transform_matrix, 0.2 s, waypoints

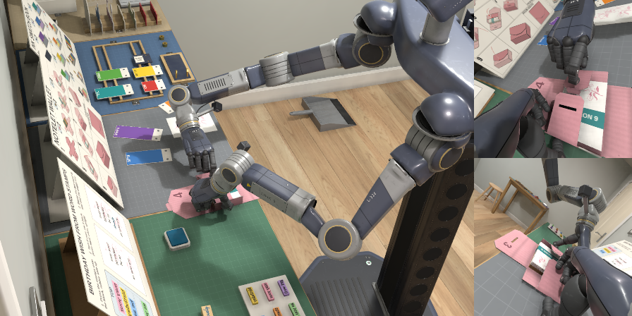R 539 -118 814, -9 41 -91, -22 88 42, 33, tips 15 14 109, 15 81 110, 6 43 75, -10 40 66, -21 39 60. L 537 -4 804, -23 -7 -97, -83 53 16, 32, tips 16 -15 108, 15 -80 109, 6 -43 75, -10 -40 66, -21 -39 60. Base. Camera 744 1200 2055, -16 -73 -66, -98 17 5
right matrix: -0.971 -0.221 -0.094 0.539 -0.240 0.879 0.412 -0.118 -0.009 0.422 -0.906 0.814; gripper: 0.033; thumb: 0.015 0.014 0.109; index: 0.015 0.081 0.110; middle: 0.006 0.043 0.075; ring: -0.010 0.040 0.066; little: -0.021 0.039 0.060
left matrix: -0.503 -0.833 -0.231 0.537 -0.846 0.529 -0.066 -0.004 0.178 0.162 -0.971 0.804; gripper: 0.032; thumb: 0.016 -0.015 0.108; index: 0.015 -0.080 0.109; middle: 0.006 -0.043 0.075; ring: -0.010 -0.040 0.066; little: -0.021 -0.039 0.060
base: 0.000 0.000 0.000

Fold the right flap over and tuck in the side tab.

right matrix: -0.971 -0.220 -0.097 0.538 -0.240 0.881 0.408 -0.118 -0.004 0.419 -0.908 0.811; gripper: 0.034; thumb: 0.016 0.013 0.110; index: 0.015 0.080 0.110; middle: 0.006 0.043 0.074
left matrix: -0.500 -0.830 -0.246 0.536 -0.847 0.528 -0.057 -0.004 0.177 0.180 -0.968 0.798; gripper: 0.034; index: 0.014 -0.084 0.112; ring: -0.010 -0.041 0.066; little: -0.021 -0.039 0.059
